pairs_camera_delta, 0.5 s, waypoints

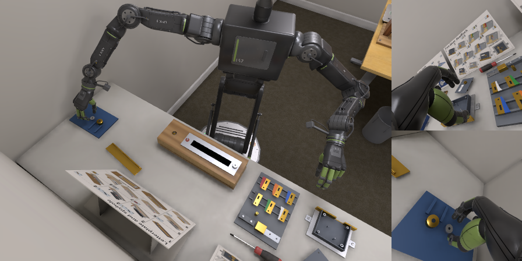R -515 -79 1198, -4 55 83, -56 68 -48, 31, tips 15 25 124, 23 71 125, 6 71 125, -10 40 66, -22 39 59. L 463 183 919, -17 88 44, 28 -39 88, 60, tips 15 -9 124, 23 -85 126, 6 -85 125, -10 -40 66, -22 -39 59. Base. Camera 1007, 3 -56 -83

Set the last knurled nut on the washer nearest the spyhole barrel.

R: position x=+1 y=+14 z=+19 rotation rx=-0.3 ry=-0.2 rz=+0.2 grip=+3 thumb thumb_x=+0 thumb_y=-3 thumb_z=+0 index index_x=+0 index_y=+0 index_z=+0 middle middle_x=+0 middle_y=+0 middle_z=+0 ring ring_x=+0 ring_y=+0 ring_z=+1 little little_x=+0 little_y=+0 little_z=-1 | L: position x=+0 y=+0 z=+0 rotation rx=+0.0 ry=-0.1 rz=+0.1 grip=-1 thumb thumb_x=+0 thumb_y=+0 thumb_z=+0 index index_x=+0 index_y=+0 index_z=+0 ring ring_x=+0 ring_y=+0 ring_z=+0 little little_x=+0 little_y=+0 little_z=+0 | base forward=+0 left=+0 turn_left=+0.0
